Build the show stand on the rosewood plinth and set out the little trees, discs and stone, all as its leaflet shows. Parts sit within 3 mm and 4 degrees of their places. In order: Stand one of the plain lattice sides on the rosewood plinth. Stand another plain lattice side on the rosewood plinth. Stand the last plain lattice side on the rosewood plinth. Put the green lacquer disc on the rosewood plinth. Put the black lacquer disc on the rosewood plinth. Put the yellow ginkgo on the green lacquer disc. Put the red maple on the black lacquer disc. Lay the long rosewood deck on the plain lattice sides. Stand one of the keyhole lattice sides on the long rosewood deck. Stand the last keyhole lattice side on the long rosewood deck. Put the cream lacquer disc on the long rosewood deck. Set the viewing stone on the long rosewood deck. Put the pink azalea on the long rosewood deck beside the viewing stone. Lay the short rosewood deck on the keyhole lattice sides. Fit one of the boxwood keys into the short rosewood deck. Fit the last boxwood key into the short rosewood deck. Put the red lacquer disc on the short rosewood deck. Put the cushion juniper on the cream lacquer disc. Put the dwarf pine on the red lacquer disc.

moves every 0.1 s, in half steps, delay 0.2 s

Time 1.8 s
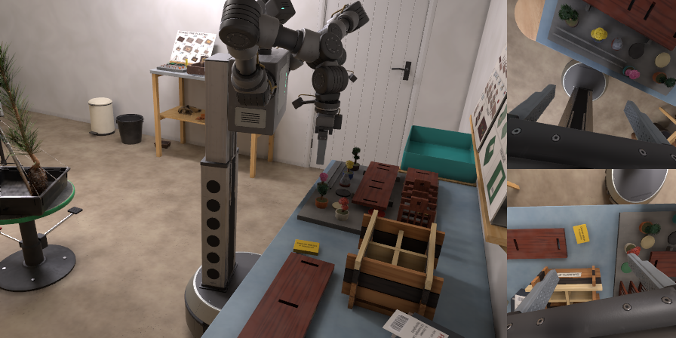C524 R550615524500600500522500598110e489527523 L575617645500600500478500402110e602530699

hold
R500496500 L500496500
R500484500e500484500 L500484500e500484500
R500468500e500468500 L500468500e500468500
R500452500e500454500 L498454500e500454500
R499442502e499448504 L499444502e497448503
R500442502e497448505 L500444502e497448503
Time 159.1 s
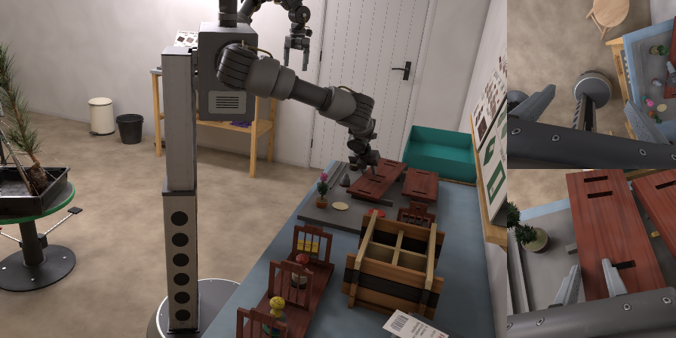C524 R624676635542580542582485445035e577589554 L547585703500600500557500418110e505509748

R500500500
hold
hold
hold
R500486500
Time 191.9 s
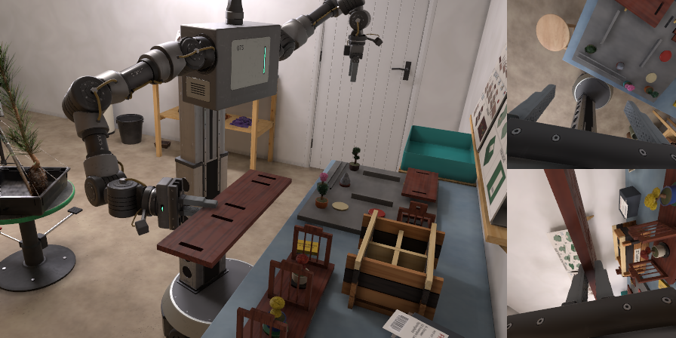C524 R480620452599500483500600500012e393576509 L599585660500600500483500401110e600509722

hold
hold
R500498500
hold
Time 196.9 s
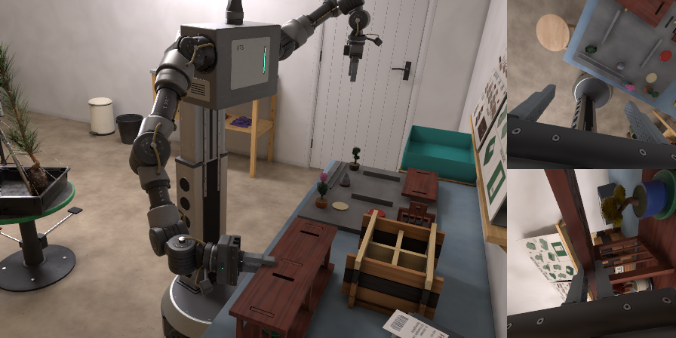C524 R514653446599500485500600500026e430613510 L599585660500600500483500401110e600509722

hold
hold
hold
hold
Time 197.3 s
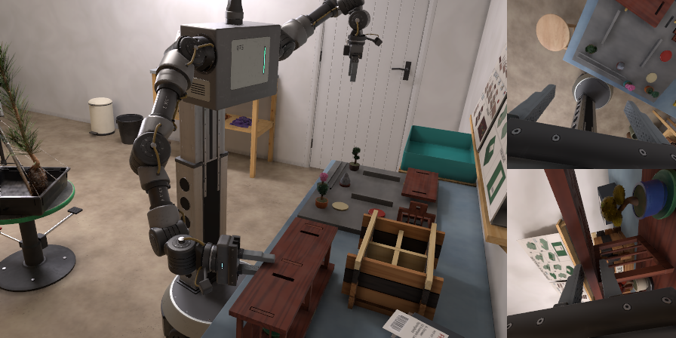C524 R514653446599500485500600500026e431613510 L599585660500600500483500401110e600509722

hold
R500500500
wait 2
R486500502
R472500503
R450500507
R442494509
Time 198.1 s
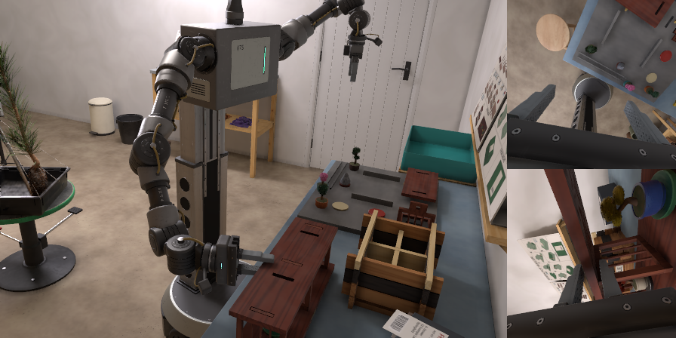C524 R510653447599500485500600500026e429613511 L599585660500600500483500401110e600509722

R446468508
R466432505
R484400502
R497388503
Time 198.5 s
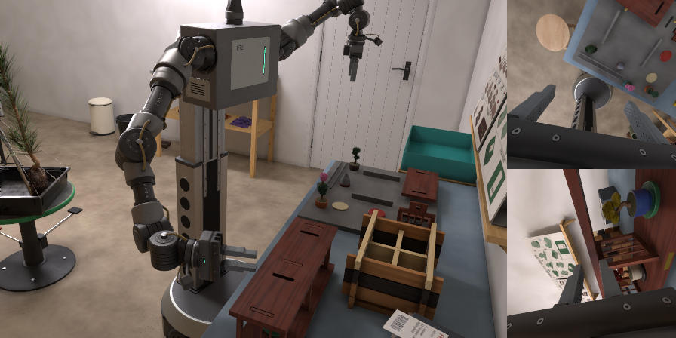C524 R502648448599500484500600500026e417606510 L599585660500600500483500401110e600509722

R506386507500498506500
R516398513497498513503
R526436522494498524500
R537480532490498534500
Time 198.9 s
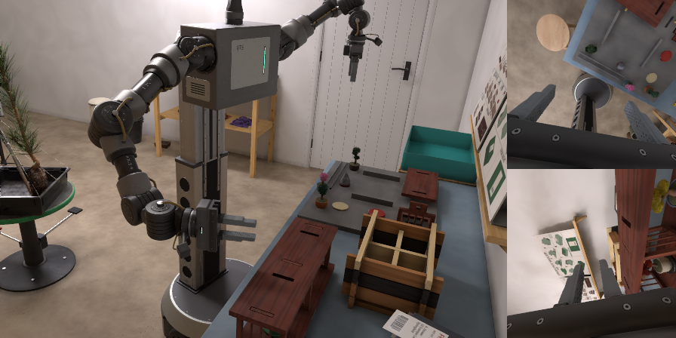C524 R503624449599505485495600499026e405586505 L599585660500600500483500401110e600509722

R544506536490496540500
R545514538490496540500
R545514538490494542500
R543514539490494542500
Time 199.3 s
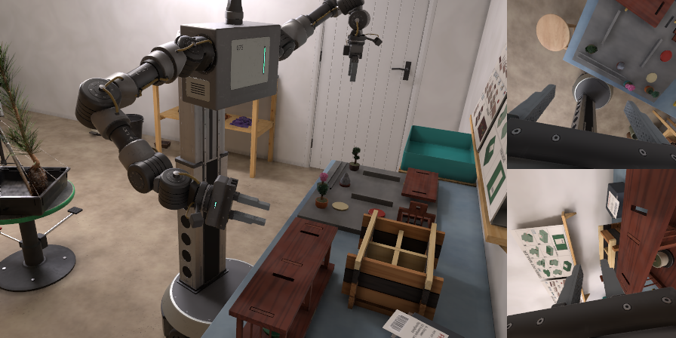C524 R511625455596525485473596493029e402575504 L599585660500600500483500401110e600509722

R542512537492492541500e530480482
R543512539492492541500
R542510537492492541500
R543514539492490541500
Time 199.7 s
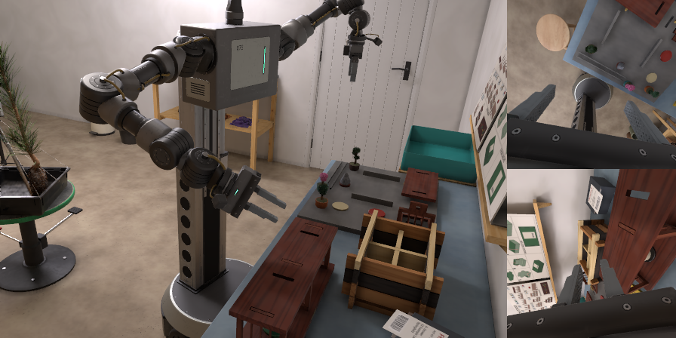C524 R519627463586550487449585485029e407572501 L599585660500600500483500401110e600509722

R540514537493490539500
R540516537494488541500
R540516537494488541500
R540518537496486540500
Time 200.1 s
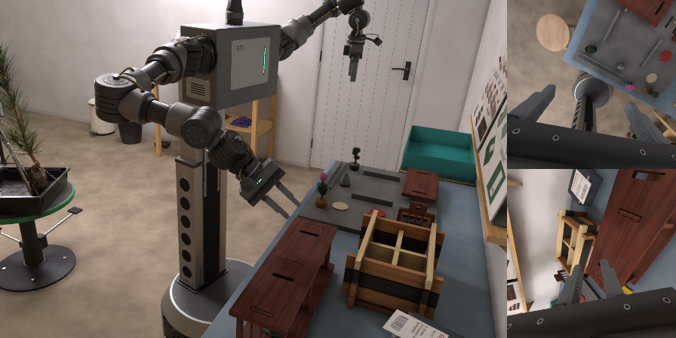C524 R528630471568572490428565476029e420570496 L599585660500600500483500401110e600509722

R541520539498486540500
R539520538498486540500
R539520540498486540500
R539520538498486540500
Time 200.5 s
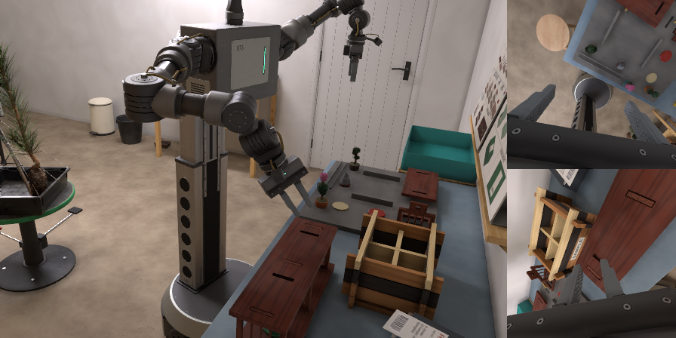C524 R535634477551586493417546468029e440568493 L599585660500600500483500401110e600509722

R539518540498486540500
R539518540500484539500e637464519
R537516538502484539500e634456530
R536514536503484536500e635456542 Le502502500
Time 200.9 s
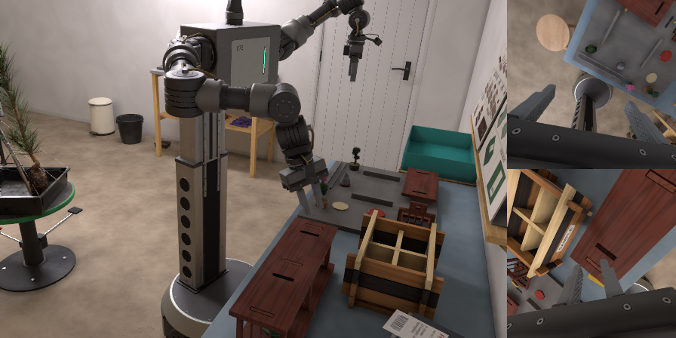C524 R542638485527596496412523459029e464564494 L599585660500600500483500401110e600509722

R531512531502488532500e619466544
R525510527503490526500e600470545
R517506516501492518500e569478534
R511502510501494512500e548488527
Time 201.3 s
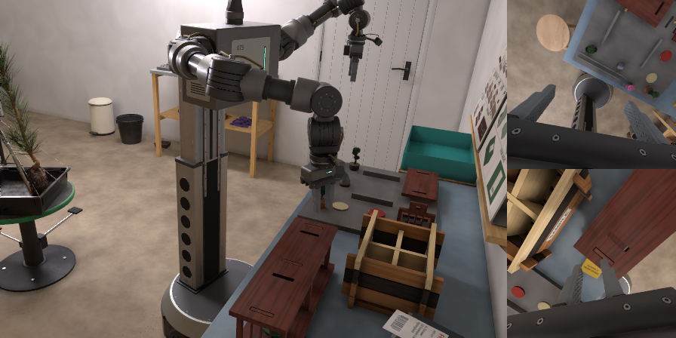C524 R549640491505600500413505451029e487556502 L599585660500600500483500401110e601509722

R503502505e522500513
Re507498504
hold
hold
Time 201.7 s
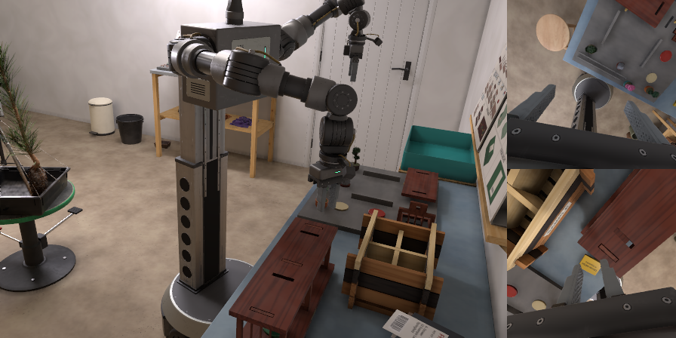C524 R550640493500600500414500449029e494555506 L599585660500600500483500401110e601510722

hold
B500500498
B500500491
B500500481
B499500470
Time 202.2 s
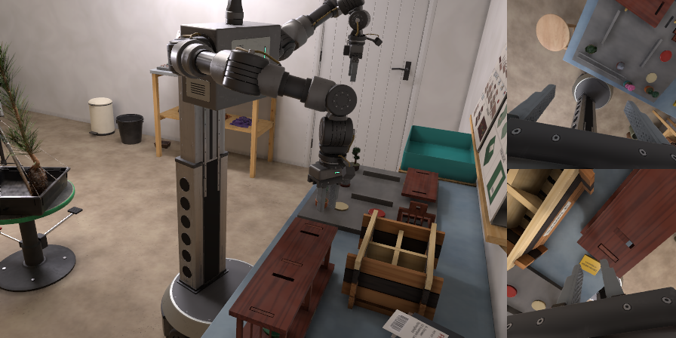C524 R550640492500600500414500449029e493555506 L599585660500600500483500401110e601510721

R495500495 B499500461
L497498497 B499500451
L497498497 B499500443
L499500496 B499500436
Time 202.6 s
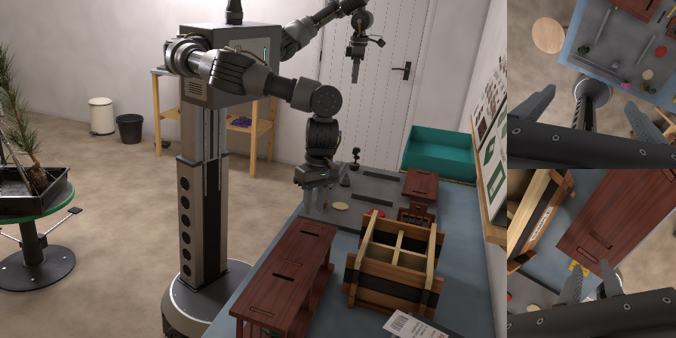C524 R535640486500600500410500457029e477555505 L599585649500600500474500403110e608510707

R498500500 B499500429
B499500425
B499500420
R496500499 B499500416
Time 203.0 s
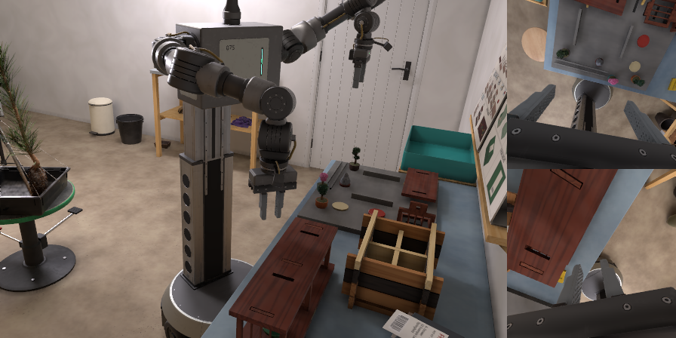C524 R498640477500600500403500478029e448555507 L596585621500600500454500411110e616510680

B498500415
L498498500 B498500413
B498500415
B499500418
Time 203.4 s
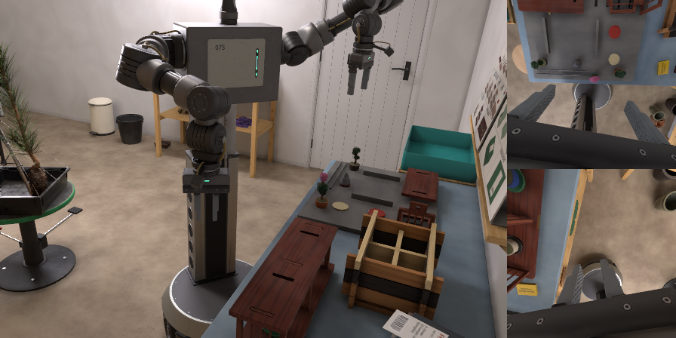C524 R461641475500600500400500499029e414555517 L587585596500600500436500423110e619510644

B499500421
B499500425
B499500430
R502498501 B499500437
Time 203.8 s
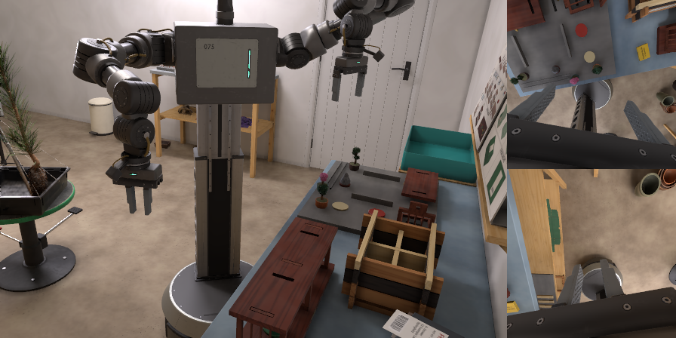C524 R420641483500600500402500522029e385555534 L571585571500600500420500440110e614509611

B499500444
B499500454
L502500501 B499500463
R504500499 L504502501 B499500473
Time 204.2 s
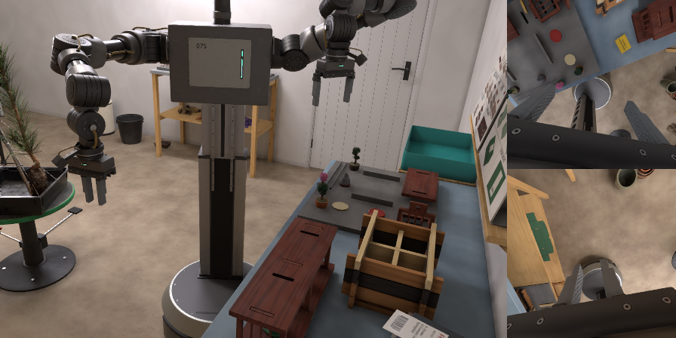C524 R390640496500600500408500540029e368555550 L555585554500600500410500456110e606509589

L505502503 B500500483
R506500499 L505500503 B501500492
B508500498
B520500501
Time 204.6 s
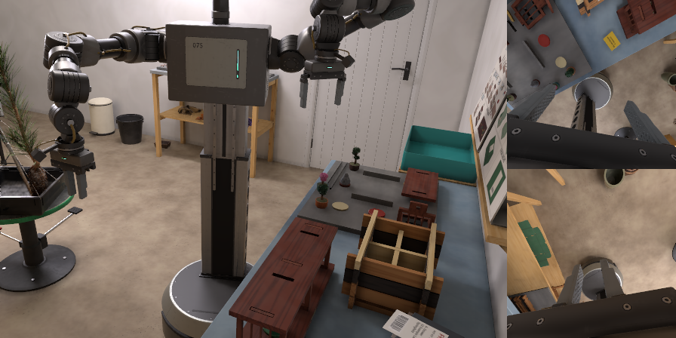C524 R382640501500600500411500545029e363555556 L549585550500600500408500461110e603510582

B535500502
B548500503
B557500503
B561500503
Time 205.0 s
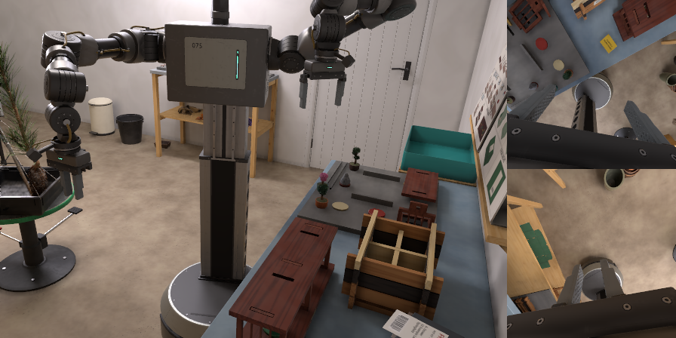C524 R381640489500600499411500545029e361555543 L548585539500600499408499461110e601510569

B561500502
B555500502
B546500502
B534500501
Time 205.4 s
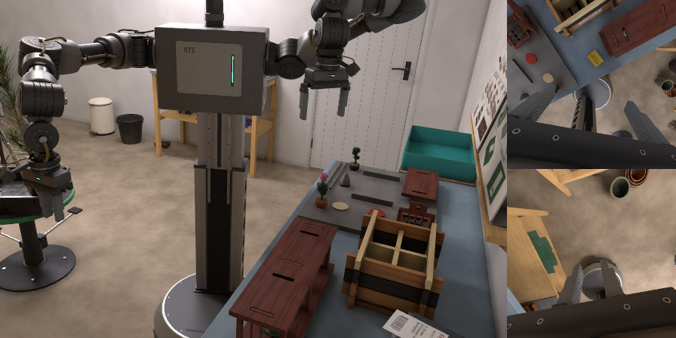C524 R378641465500600500411500545029e359555518 L546585515500600500408500461110e599510546

B520500500
B506500501
B500500506
B499500512
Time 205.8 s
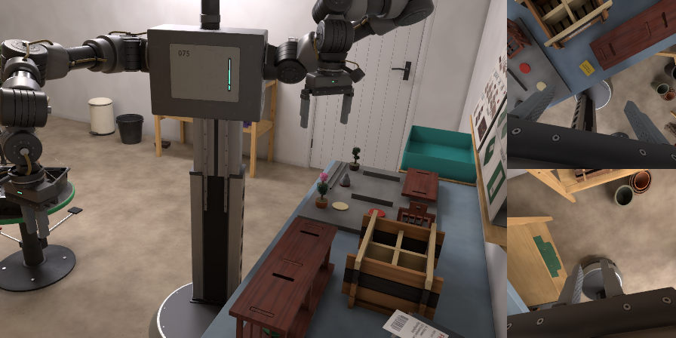C524 R378641452500600500410500544029e358555508 L545586503500600500408500460110e598510537

B499500520
R503502495 B499500527
L503504495 B500500535
B500500542
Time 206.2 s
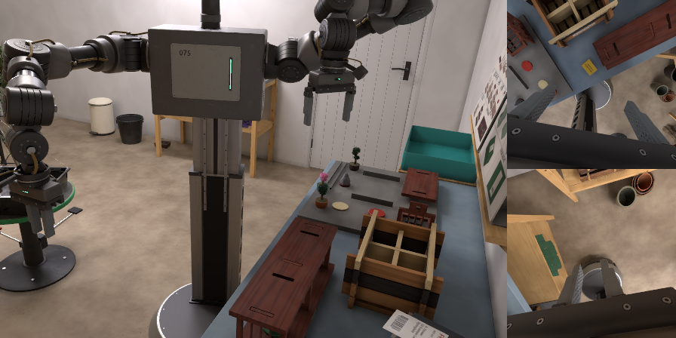C524 R386640450500600500408500540029e363555503 L550585509500600500410500455110e601510544

B499500548
R503496503 B499500553
L501498504 B499500560
B500500565
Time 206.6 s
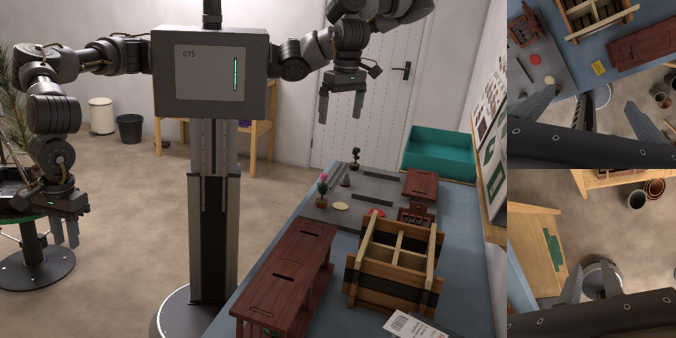C524 R407640440500600500404500527029e378555491 L562585522500600500417500444110e608510563

B500500569
B500500574
L500500502 B499500580
R503498503 B499500582
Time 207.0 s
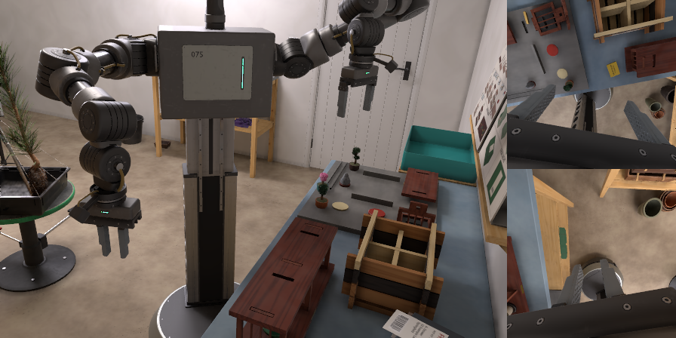C524 R436641433500600500401500510029e402555476 L575585539500600500428500431110e613510592

B499500583
B499500587
B499500589
B499500589
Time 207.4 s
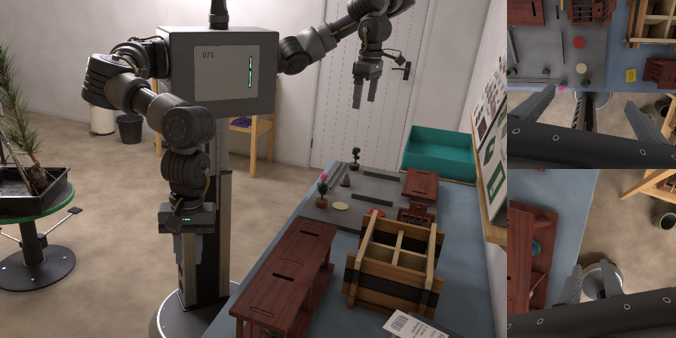C524 R483640432500600500401500483029e435555465 L588585571500600500449500414110e612510628

B499500589
B499500590
B499500590
B499500588
